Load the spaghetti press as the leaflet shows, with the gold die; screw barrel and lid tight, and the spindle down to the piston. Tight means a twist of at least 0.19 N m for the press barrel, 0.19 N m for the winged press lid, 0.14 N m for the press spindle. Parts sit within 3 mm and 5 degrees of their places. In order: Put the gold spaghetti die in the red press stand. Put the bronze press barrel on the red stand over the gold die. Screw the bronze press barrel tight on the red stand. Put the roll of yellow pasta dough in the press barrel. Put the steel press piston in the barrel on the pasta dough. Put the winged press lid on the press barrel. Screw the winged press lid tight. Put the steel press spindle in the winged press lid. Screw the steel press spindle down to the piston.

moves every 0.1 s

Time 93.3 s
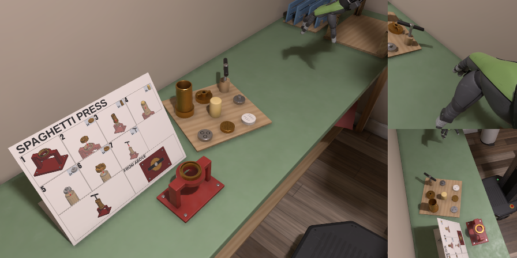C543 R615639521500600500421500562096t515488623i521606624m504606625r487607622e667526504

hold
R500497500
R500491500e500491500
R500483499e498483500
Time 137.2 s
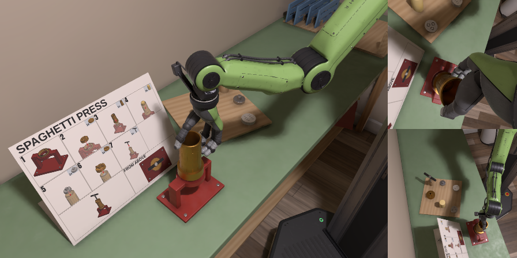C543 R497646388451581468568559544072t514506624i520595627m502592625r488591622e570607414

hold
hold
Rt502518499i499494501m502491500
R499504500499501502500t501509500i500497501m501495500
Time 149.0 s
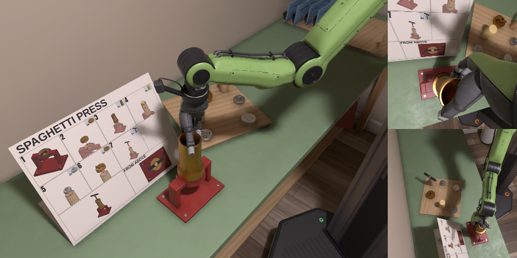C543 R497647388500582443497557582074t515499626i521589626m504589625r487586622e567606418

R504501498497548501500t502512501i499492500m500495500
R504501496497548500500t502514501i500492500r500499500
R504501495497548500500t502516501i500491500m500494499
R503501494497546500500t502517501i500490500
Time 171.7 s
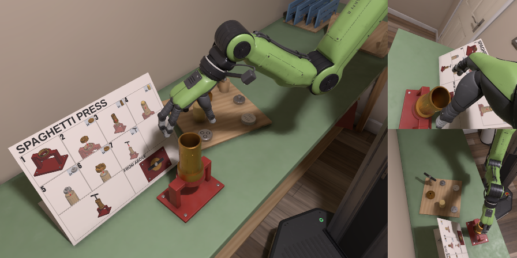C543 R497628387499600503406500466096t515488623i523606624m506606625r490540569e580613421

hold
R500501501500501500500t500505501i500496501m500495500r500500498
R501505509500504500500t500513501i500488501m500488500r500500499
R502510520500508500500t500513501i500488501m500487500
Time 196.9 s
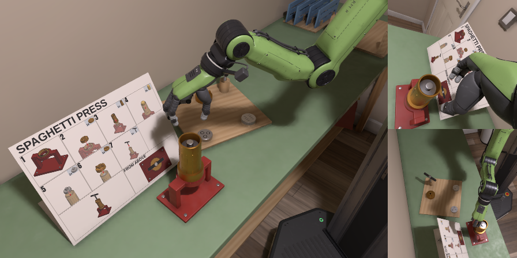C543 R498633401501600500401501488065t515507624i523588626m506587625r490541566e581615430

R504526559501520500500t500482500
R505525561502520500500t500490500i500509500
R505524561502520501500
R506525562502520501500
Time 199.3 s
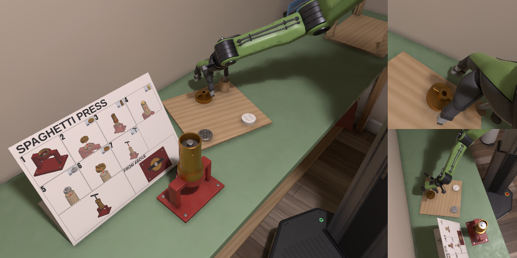C543 R510679497500600502453498588092t515493625i523600626m506600625r490541566e592603480

R499523506498497500500
R500518503499490500500
R501513501500491500500
R500508500500494500500
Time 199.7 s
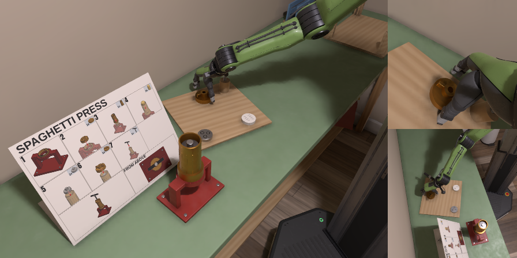C543 R510686498500600501444499583092t515493625i523600626m506600625r490541566e591604476

R500506500500496500500
R500506500500497500500
R500506500
R500505500499499500500
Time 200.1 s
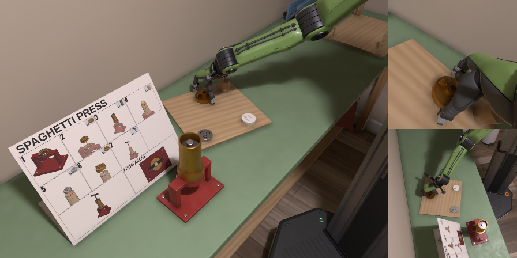C543 R510689498500600500441500581092t515493625i523600626m506600625r490541566e590605475

R500503500
hold
hold
Rt500503500i500497500m500496500
Rt500504500i500496500m500495500
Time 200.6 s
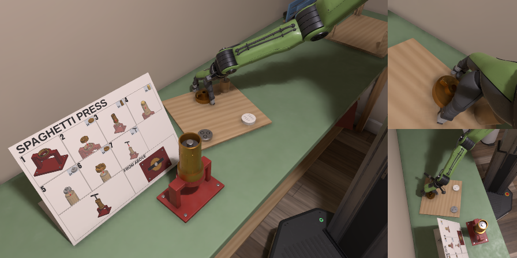C543 R510689498500600500441500581088t515495625i523598626m506598625r490541566e590605475

Rm500495500
Rt500503500i500497500m500495500
Rt500504500i500497500m500495500
Ri500497500m500495500
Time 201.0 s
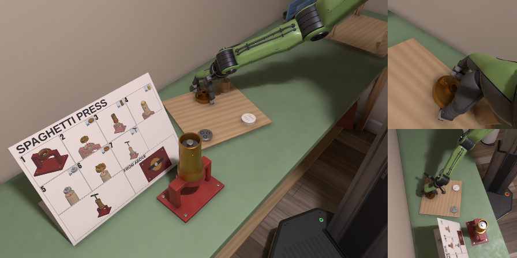C543 R510689498500600500441500581078t515500625i523594626m506592625r490541566e590605475

Rt500503500i500497500m500495500
Rt500503500i500497500m500495500
Rt500503500i500497500m500495500
Rt500503500i500497500m500495500
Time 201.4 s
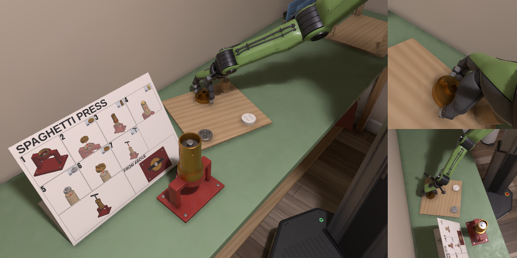C543 R510689498500600500441500581071t515503625i523591626m506587625r490541566e590605475

Rt500503500i500497500m500495500
Rt500503500i500497500m500495500
Rt500503500i501497500m500499500
Rt500498500i501497500
Ri500497500m500501500
Ri500496500
hold
Ri500501500m500499500
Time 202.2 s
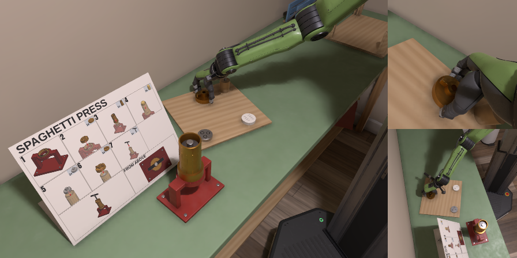C543 R510689498500600500441500581066t515504625i524585626m506584625r490541566e590605475

Rt500507500i499498499m500496499r500500499
Rt501514500i499495500m500493499r500500497
Rt501517500i499492500m500492499
Rm500492499r500500497
R500499500t501516499i500491499m500490498r500500497
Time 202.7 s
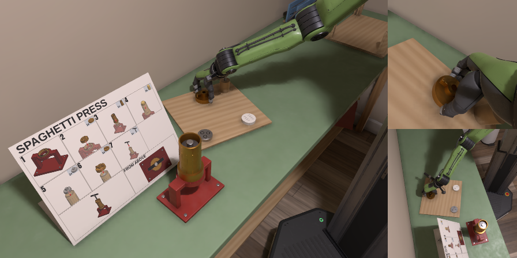C543 R510689498500600500441500581061t515507625i523584626m506582625r490541563e590605475

R500495500500501500500r500500497
R500490499501503501500r500500497
R499483497501506501500t501517499r500500497
R497477491501507500500
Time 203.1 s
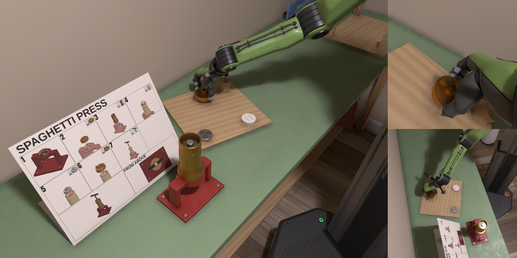C543 R509684498500600501446499584060t515506625i524583625m506581625r490541559e591604477

R492470474501501498500r500501497
R488468457500493497500
R486468446500486497500
R486470443499482497500r499501499
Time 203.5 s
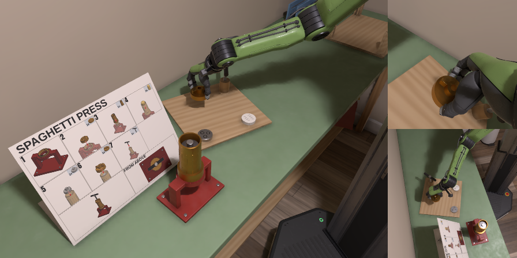C543 R504671479503600502435501576060t515506625i524583625m506581625r490542556e591605476

R487471442499481498500
R488471442499481498500
R489470441499480499500
R490469441498480500500
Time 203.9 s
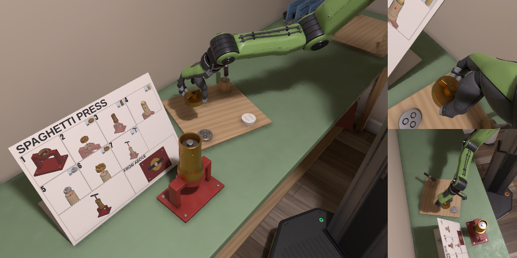C543 R499658455505600501416503554060t515506625i524583625m506581625r489542556e589609468

R492469442498481500500
R493468443499481500500
R492468443499480501500
R492468443498480501500
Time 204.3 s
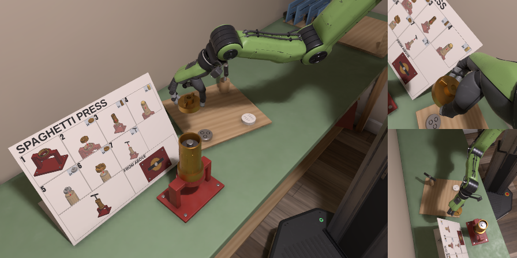C543 R496644431504600501404503527060t515506625i524583625m506581625r489542556e584612455

R492468443498481501500
R493468445499481502500
R495471452499483502500
R496475460499486502500
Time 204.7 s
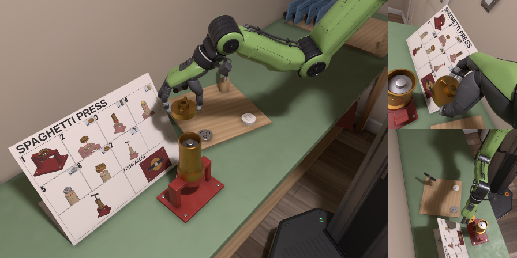C543 R492631409501600500400501500060t515506625i524583625m506581625r489542556e578613439

R497482471499490501500
R499488481500493501500
R500494491
hold
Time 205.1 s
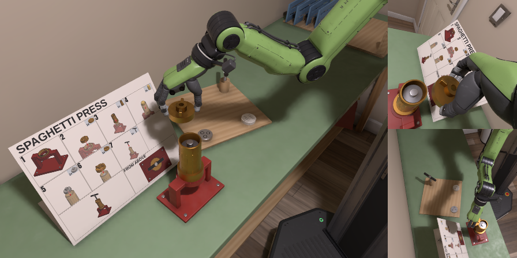C543 R492627403500600500400500492060t515506625i524583625m506581625r489542556e576612432

R501499499499500500500
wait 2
R500498500500500500500
R502499496500499500500
R504499488499496500500
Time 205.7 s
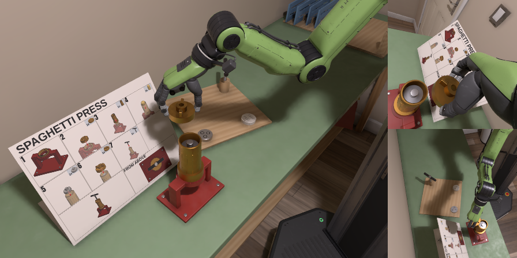C543 R492627402500600500400500491060t515506625i524583625m506581625r489542556e576612432

R507500480499493499500
R510500473499491499500
R510505473499491499500
R508513478499492500500
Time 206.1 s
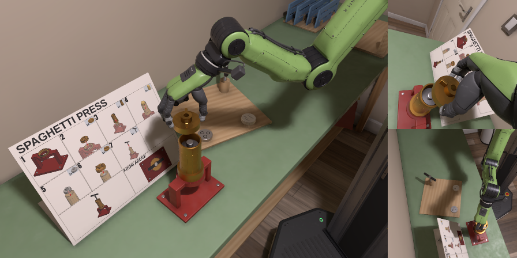C543 R495629392501600499402501479060t515506625i524583625m506581625r489542556e578613425

R506518486500494500500
R503516494
R501511498
R501508499
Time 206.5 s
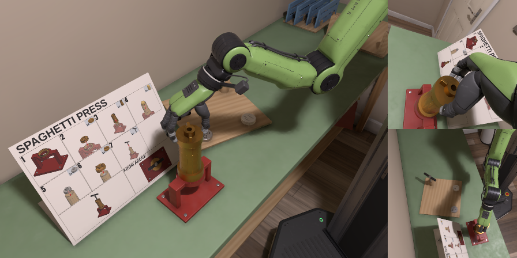C543 R497636388502600499403501474060t515506625i524583625m506581625r489542556e581615423

R501505500
R500502500
R500500500500500500500
hold
hold
